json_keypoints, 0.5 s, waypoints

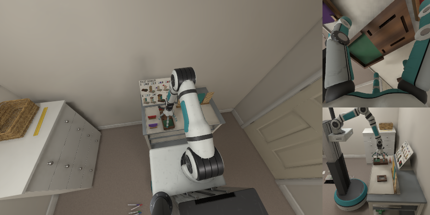R 552 23 93, 0 0 -100, 5 -100 0, 158, tips 0 -90 147, 109 -36 131, 53 73 147, -53 73 147, -109 -36 131. Base. Camera 15 176 1050, 57 -9 -82, -15 -99 0
{"arm": {"points": [552.2, 23.2, 213.2, 547.0, 112.3, 93.4, 556.8, -65.5, 93.1], "thumb": [0.0, -89.9, 146.6], "index": [109.4, -35.6, 130.8], "middle": [52.8, 72.8, 146.6], "ring": [-52.8, 72.8, 146.7], "little": [-109.4, -35.6, 130.8]}, "base": [0.0, 0.0, 0.000]}

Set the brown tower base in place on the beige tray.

{"arm": {"points": [551.0, 22.5, 159.7, 546.0, 111.6, 39.8, 555.7, -66.2, 39.6], "thumb": [0.0, -89.8, 146.7], "index": [111.5, -36.3, 128.7], "middle": [52.8, 72.7, 146.7], "little": [-111.5, -36.3, 128.7]}}
